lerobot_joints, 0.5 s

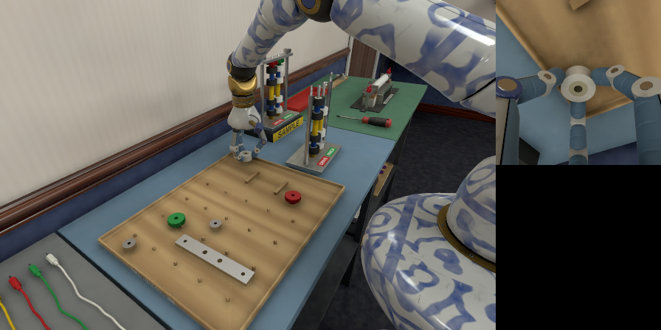R joints -1 58 -26 73 27 55 -60, 616 -139 817, 0 1 -100, 87 50 0, 31, tips 0 -24 146, 20 12 146, -20 11 146. Torso joints 515. Base. Camera 184 442 1220, 50 -69 -52, -82 -57 -4
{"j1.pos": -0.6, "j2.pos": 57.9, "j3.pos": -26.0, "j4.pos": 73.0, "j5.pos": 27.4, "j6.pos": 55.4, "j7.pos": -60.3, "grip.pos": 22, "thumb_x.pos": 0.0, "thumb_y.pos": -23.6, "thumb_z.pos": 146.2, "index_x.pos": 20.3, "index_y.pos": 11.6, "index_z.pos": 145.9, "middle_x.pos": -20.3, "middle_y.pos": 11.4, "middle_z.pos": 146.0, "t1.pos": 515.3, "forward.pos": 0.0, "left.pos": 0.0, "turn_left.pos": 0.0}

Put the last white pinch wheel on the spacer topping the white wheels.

{"j1.pos": 1.8, "j2.pos": 46.0, "j3.pos": -27.7, "j4.pos": 78.5, "j5.pos": 22.4, "j6.pos": 61.4, "j7.pos": -74.5, "grip.pos": 11, "thumb_x.pos": 0.0, "thumb_y.pos": -16.4, "thumb_z.pos": 143.6, "index_x.pos": 11.2, "index_y.pos": 6.3, "index_z.pos": 141.7, "middle_x.pos": -9.7, "middle_y.pos": 6.4, "middle_z.pos": 141.7, "t1.pos": 516.0, "forward.pos": -0.1, "left.pos": -0.1, "turn_left.pos": 0.0}
